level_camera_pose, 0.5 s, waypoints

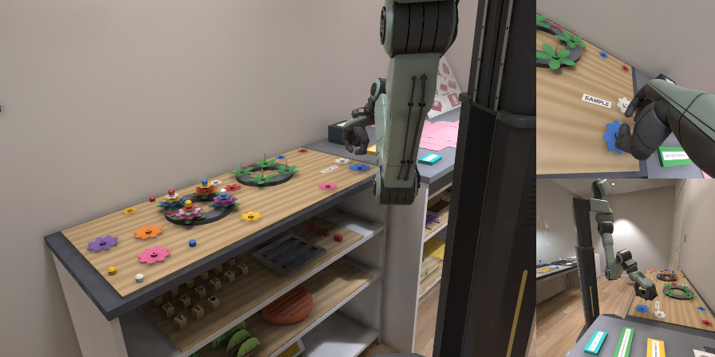R 274 450 1326, -1 100 0, -38 0 93, 7, tips 22 38 128, 24 75 131, 8 52 90, -13 48 80. Base. Camera 514, -2 37 93, 100 6 0
R568612581499600500462500593007t500500500i500500500m500500500r500500500 B500500500

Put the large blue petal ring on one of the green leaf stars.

R573616581500600500462500593007r500500499
